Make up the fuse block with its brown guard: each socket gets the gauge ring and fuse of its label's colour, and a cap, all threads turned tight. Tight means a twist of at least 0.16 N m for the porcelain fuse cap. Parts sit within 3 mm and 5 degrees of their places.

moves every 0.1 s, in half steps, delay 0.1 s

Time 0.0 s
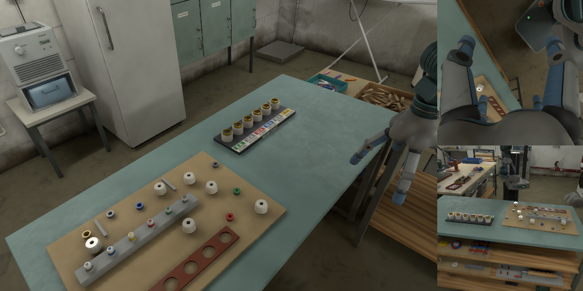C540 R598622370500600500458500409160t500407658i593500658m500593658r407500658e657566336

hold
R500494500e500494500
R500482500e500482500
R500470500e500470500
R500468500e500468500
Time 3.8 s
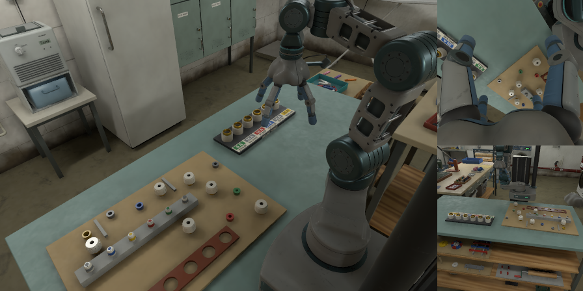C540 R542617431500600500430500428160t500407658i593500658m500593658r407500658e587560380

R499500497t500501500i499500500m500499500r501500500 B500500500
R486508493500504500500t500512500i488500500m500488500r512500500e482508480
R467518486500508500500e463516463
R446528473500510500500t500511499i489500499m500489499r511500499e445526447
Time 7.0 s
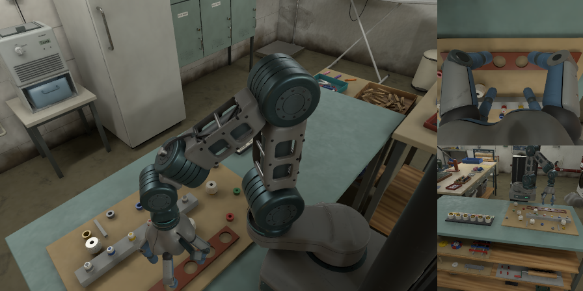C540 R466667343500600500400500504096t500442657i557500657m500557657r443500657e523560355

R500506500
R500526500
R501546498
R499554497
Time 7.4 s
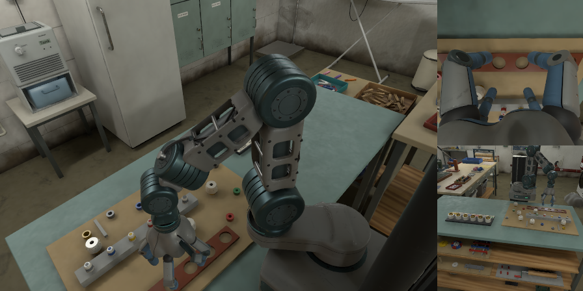C540 R466671343500600500400500504096t500442657i557500657m500557657r443500657e521560355

R499554497
R500554500
R502548501
R502532501
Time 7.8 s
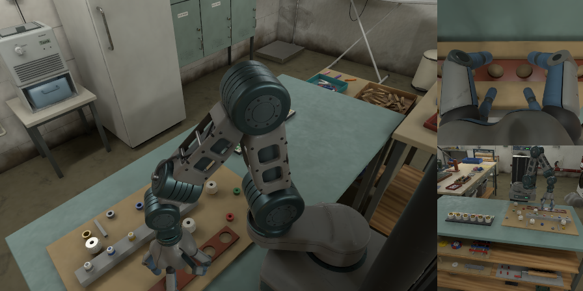C540 R465682342500600500400500504096t500442657i557500657m500557657r443500657e511561352

R500514500
R500504500
hold
hold
Rt500502500i498500500m500498500r502500500
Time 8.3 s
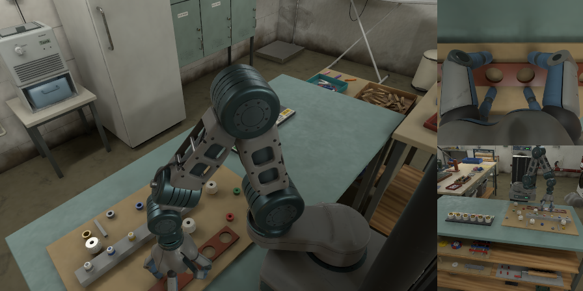C540 R466686342500600500400500504096t500442657i557500657m500557657r443500657e507562351

Rt500505500i495500500m500495500r505500500
hold
Rt500505500i495500500m500495500r505500500
Rt500505500i495500500m500495500r505500500
Rt500505500i495500500m500495500r505500500
Rt500505500i495500500m500495500r505500500
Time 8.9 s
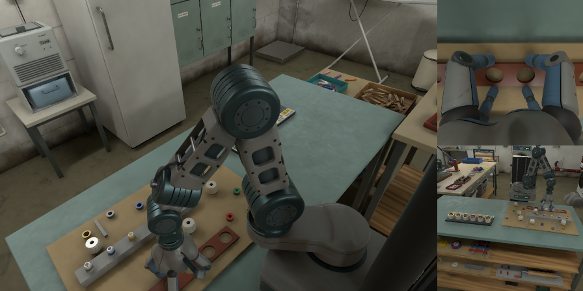C540 R466686342500600500400500504081t500450657i551500658m500551658r449500658e507562351

Rt500507499i489500498m500489498r511500498
Rt500504499i492500498m500492498r508500498
hold
Rt500505499i492500499m500492499r508500499
Rt500506499i492500499m500492499r508500499
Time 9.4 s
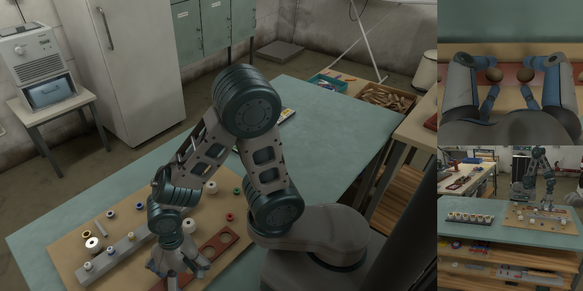C540 R466685342500600500400500504074t500453657i546500656m500546656r454500656e507562352

Rt500506499i491500499m500491499r509500499
Rt500507499i490500498m500490498r510500498
R500502500t500507499i489500498m500489498r511500498
R500494500i487500498m500488498r512500498
R502480501t500508499i486500497m500487497r513500497
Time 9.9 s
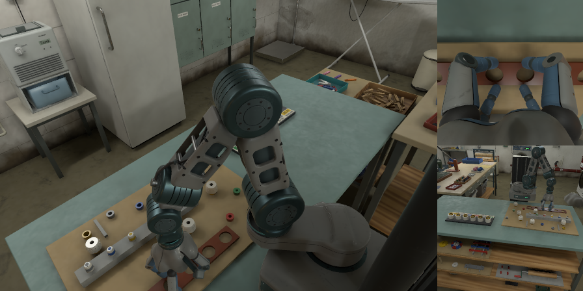C540 R465685342500600500400500504067t500457656i543500656m500543656r457500656e507562352

R502462501t500509498i485500496m500485496r515500496
R500446500t500510498i484500496m500484496r516500496
R497430501i483500495m500483495r517500495
R499412502t500511497i481500495m500481495r518500495
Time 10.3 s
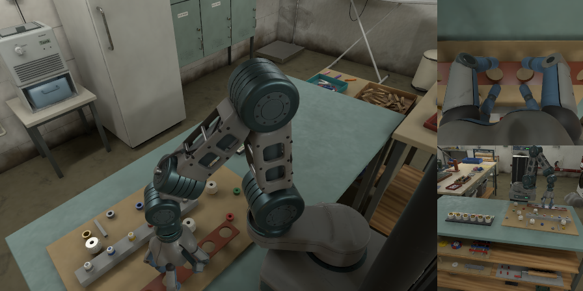C540 R466676342500600500400500504067t500457657i543500657m500543657r457500657e514560353

R502396501t500512497i480500494m500480494r520500494
R504392512t500513496i479500493m500479493r521500493
R515406546t500514496i477500493m500478493r522500493
R528430585i476500492m500476492r524500492
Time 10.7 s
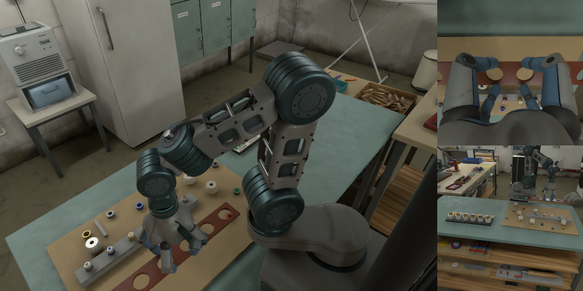C540 R466655344499600500400499504067t500457657i543500657m500543657r457500657e529560357

R539460613t500516496i475500492m500475492r525500492
R545486626t500517495i474500491m500474491r526500491
R546498628i473500490m500473490r527500490
R547500631501500498500t500518495i471500490m500472490r528500490
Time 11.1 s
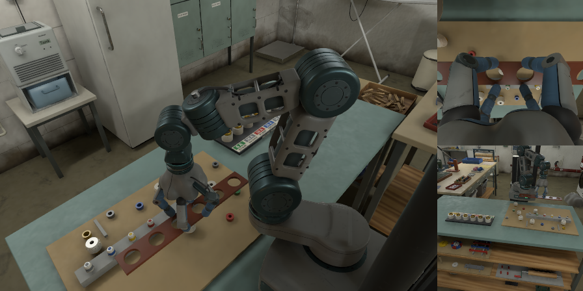C540 R474648367500600500400500504067t500457657i543500657m500543657r457500657e543562365

R547500631t500519494i470500489m500470489r530500489
R545500630501498498500t500520493i469500488m500469488r531500488
R546500628
R545500630t500521493i467500487m500467487r533500487
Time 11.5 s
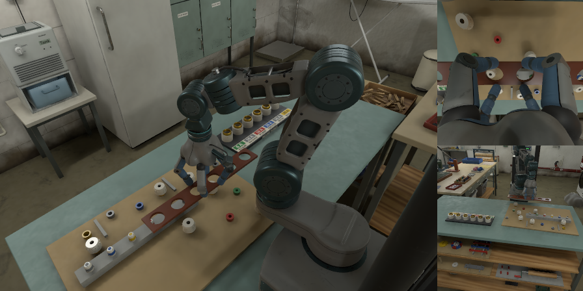C540 R483648390500600499400500503067t500457657i543500657m500543657r457500657e549562370

R547500631502500501500t500522492i466500486m500466486r534500486
R545500630t500523492i465500485m500465485r535500485
R545500630t500524491i463500484m500464484r536500484
R545500630i462500484m500462484r537500484
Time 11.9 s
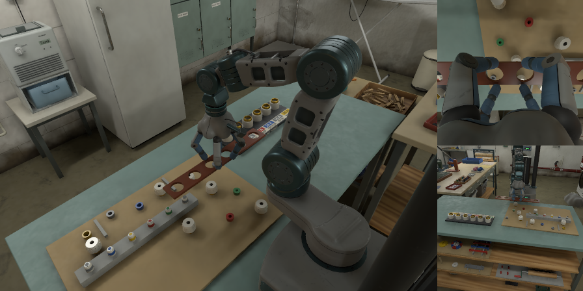C540 R493648417500600499400500502067t500457657i543500657m500543657r457500657e548561377

R547500631t500525491i461500483m500461483r539500483
R547500631t500526490i460500482m500460482r540500482
R547500631503498499500
R547502631t500528489i458500480m500458480r542500480
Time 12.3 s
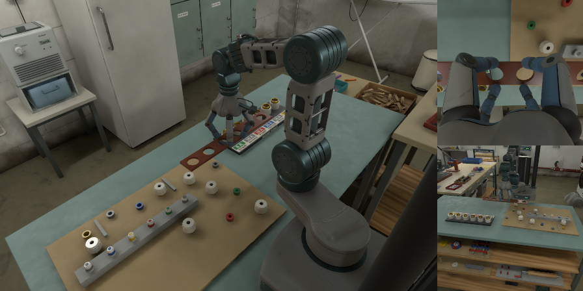C540 R502648443500600499400500502067t500457657i543500657m500543657r457500657e545560390

R547502631502500501500
R545500630i457500479m500457479r543500479
R546500628502500501500
R543502625
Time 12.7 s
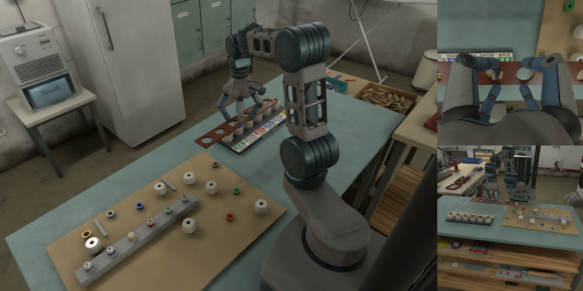C540 R512648470500600499400500501067t500457657i543500657m500543657r457500657e543563408

R541502618
R539502608
R536502599
R533502589
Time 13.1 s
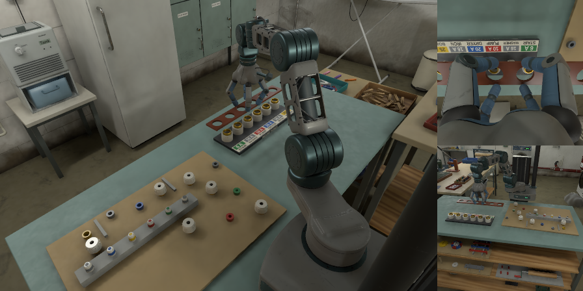C540 R522648496500600499400500501067t500457657i543500657m500543657r457500657e543571427

R529504581
R525506571502498501500
R520510561
R516514549
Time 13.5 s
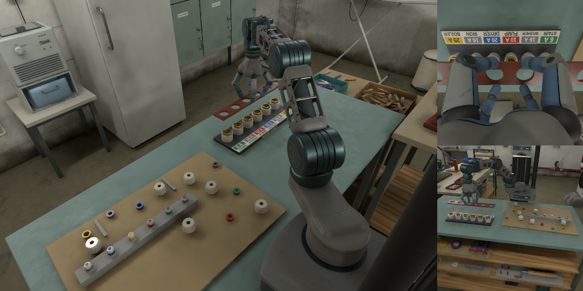C540 R527649510500600499400500500067t500457657i543500657m500543657r457500657e544584441

R512520532
R506524517
R504520508
R501514503
